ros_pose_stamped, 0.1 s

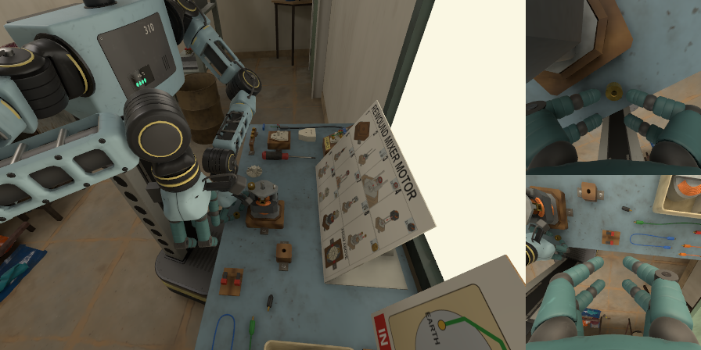R 403 -298 251, 0 0 -100, 37 -93 1, 24, tips 19 -20 131, 19 20 131, -19 21 131, -19 -20 131. L 319 -92 0, 0 -1 -100, -31 -95 1, 27, tips 19 21 109, 19 -22 109, -19 -22 109, -19 22 109. Base. Camera 611 -478 619, -29 65 -70, 94 34 -7
right_pose: {position: {x: 0.4027, y: -0.2985, z: 0.2513}, orientation: {x: 0.983, y: 0.186, z: 0.002, w: 0.002}}
right_gripper: {position: 0.0244}
right_thumb: {thumb_x: 0.0187, thumb_y: -0.0203, thumb_z: 0.1311}
right_index: {index_x: 0.0186, index_y: 0.0203, index_z: 0.1313}
right_middle: {middle_x: -0.0186, middle_y: 0.0206, middle_z: 0.1306}
right_ring: {ring_x: -0.0186, ring_y: -0.0203, ring_z: 0.1307}
left_pose: {position: {x: 0.3190, y: -0.0919, z: -0.0004}, orientation: {x: 0.988, y: -0.155, z: 0.000, w: 0.003}}
left_gripper: {position: 0.0269}
left_thumb: {thumb_x: 0.0186, thumb_y: 0.0214, thumb_z: 0.1089}
left_index: {index_x: 0.0186, index_y: -0.0217, index_z: 0.1091}
left_middle: {middle_x: -0.0186, middle_y: -0.0217, middle_z: 0.1091}
left_ring: {ring_x: -0.0186, ring_y: 0.0217, ring_z: 0.1091}
base: {forward: 0.0000, left: 0.0000, turn_left: 0.000}

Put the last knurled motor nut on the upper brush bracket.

right_pose: {position: {x: 0.4027, y: -0.2985, z: 0.2513}, orientation: {x: 0.983, y: 0.186, z: 0.002, w: 0.003}}
right_gripper: {position: 0.0243}
right_thumb: {thumb_x: 0.0189, thumb_y: -0.0202, thumb_z: 0.1305}
right_index: {index_x: 0.0186, index_y: 0.0199, index_z: 0.1305}
right_middle: {middle_x: -0.0186, middle_y: 0.0212, middle_z: 0.1306}
right_ring: {ring_x: -0.0186, ring_y: -0.0206, ring_z: 0.1308}
left_pose: {position: {x: 0.3190, y: -0.0920, z: -0.0003}, orientation: {x: 0.988, y: -0.155, z: 0.000, w: 0.003}}
left_gripper: {position: 0.0172}
left_thumb: {thumb_x: 0.0186, thumb_y: 0.0164, thumb_z: 0.1089}
left_index: {index_x: 0.0186, index_y: -0.0167, index_z: 0.1090}
left_middle: {middle_x: -0.0186, middle_y: -0.0168, middle_z: 0.1091}
left_ring: {ring_x: -0.0186, ring_y: 0.0167, ring_z: 0.1091}
